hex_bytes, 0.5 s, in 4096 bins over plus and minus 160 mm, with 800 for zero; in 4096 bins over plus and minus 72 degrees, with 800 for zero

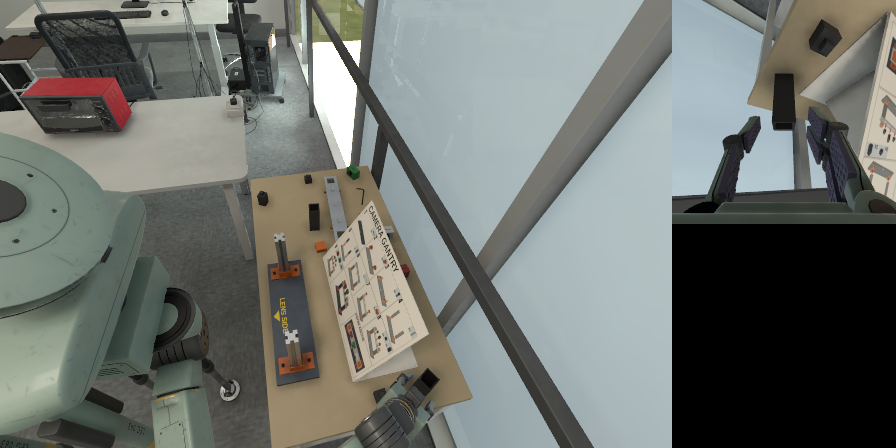R 216 803 179, 48 76 43, -67 0 74, 60. Base. Camera 939, 3 76 65, 100 -4 0

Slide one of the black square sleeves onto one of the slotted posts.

8057FBA3780080080080D800800800
